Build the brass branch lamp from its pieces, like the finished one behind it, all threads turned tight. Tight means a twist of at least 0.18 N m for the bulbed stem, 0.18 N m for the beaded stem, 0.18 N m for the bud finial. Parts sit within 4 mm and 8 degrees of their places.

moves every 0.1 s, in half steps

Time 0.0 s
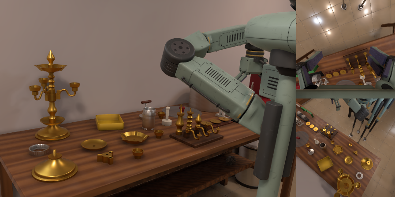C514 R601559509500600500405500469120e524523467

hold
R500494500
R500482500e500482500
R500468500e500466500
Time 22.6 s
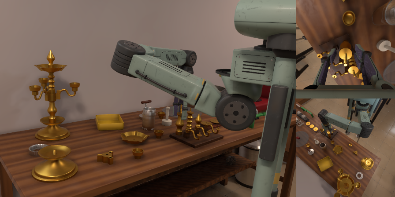C514 R542591544500600500470500595050e486526473

hold
hold
hold
hold
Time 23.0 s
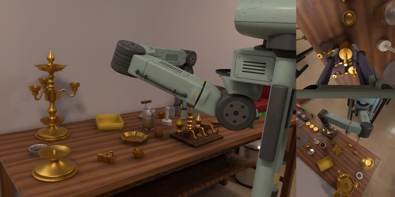C514 R542591544500600500470500595032e486526473

hold
R500486500
R500460500
R498434500
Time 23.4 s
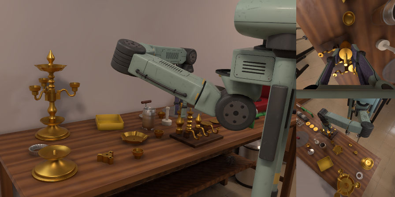C514 R542588544500600500470500595032e486524472

R496414498500498500500
R485420489500494500500
R471442475500486500500
R452464462500478500500
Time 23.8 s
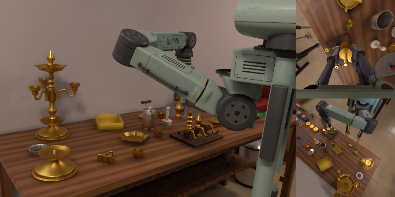C514 R539572541500600500465500594032e488517466

R436482449498470500500e484502423
R425492439498464500500
R423494439500462500500
R423494437500462500500
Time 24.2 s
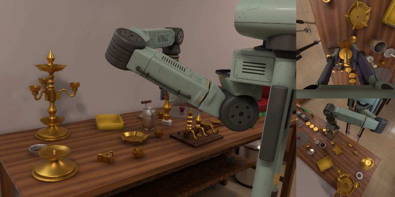C514 R523569529500600500442500582032e485517447

R425494439498464500500
R425496439498464500500e504508418
R423494437500464500500e508512418
R423494437500464500500e514508421
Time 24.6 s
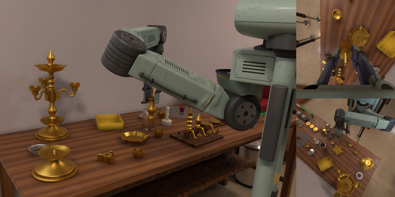C514 R507568515501600500422500562032e486519427

R425494439498464502500e519504429
R423494439498462502500
R423492441500464500500
R423492439500464500500
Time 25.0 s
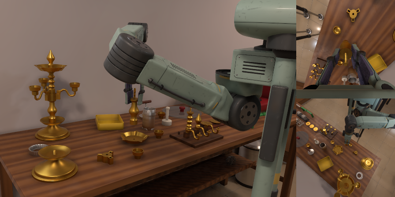C514 R490567502501600500408500538032e491520412

R423494437500464502500
R425494437498464502500e520504457
R423494439498462500500
R419498438500462500500
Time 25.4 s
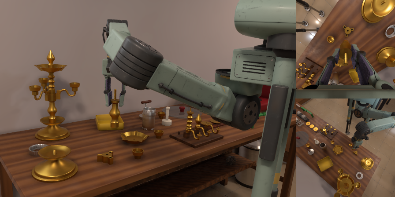C514 R473566488500600500401500511032e495521402

R419502434500466500500
R419506434500468502500
R417510434498470502500
R417516434498472500500e503516486
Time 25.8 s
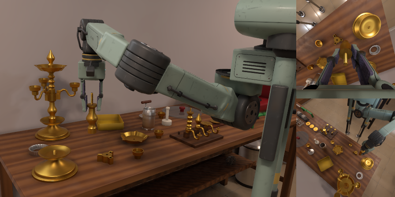C514 R455568473501600500401501486032e499523396

R417520434500474502500e499522488
R421522435500476502500
R427520441500478502500
R442516455498482502500
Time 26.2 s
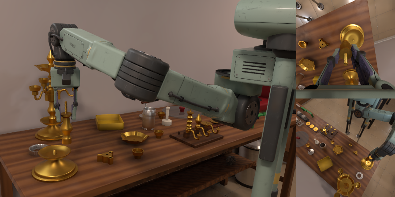C514 R438572459500600500405501468032e498527394

R461510470498488500500
R477504485
R492500496500498502500
hold
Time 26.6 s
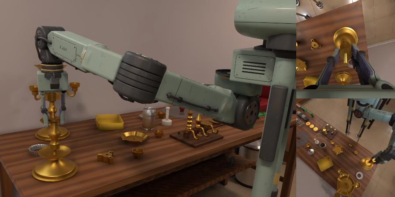C514 R432574455500600500407500462032e497528395

hold
hold
R500498500
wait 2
R500510502
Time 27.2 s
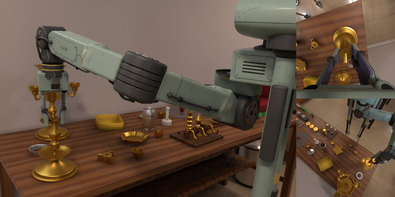C514 R432574455500600500407500462032e498528395

R498520502
R498522502
R500518500
R502510500
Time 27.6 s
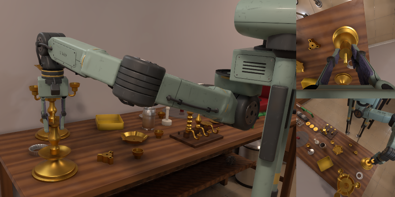C514 R431579456500600500407500462032e497530394

hold
hold
R500500498500546500500
R500500498500592500500
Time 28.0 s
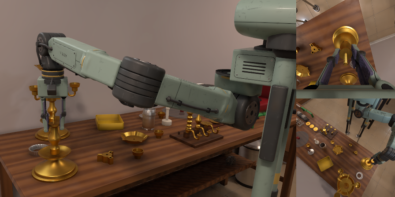C514 R432579456500600500401500485032e497530394

R500500498500608500500
R500500498500608500500
R500500498500608500500e492522500
R500500498500610500500
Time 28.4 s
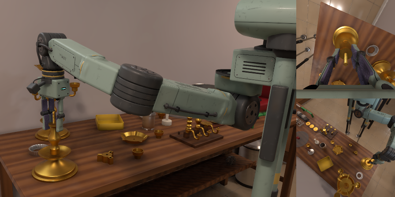C514 R432579456500600500420500561032e496534394

R498500500500612500500e500500500
R498500500500610500500e502490502
R498500500500610500500
R498500500500610500500
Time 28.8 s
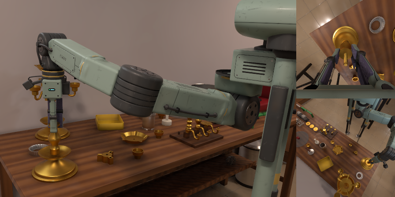C514 R432579455500600500492500600032e496535394

R498500500500608500500
R498500500500608500500e502486502
R498500502500608500500
R498500502500608500500
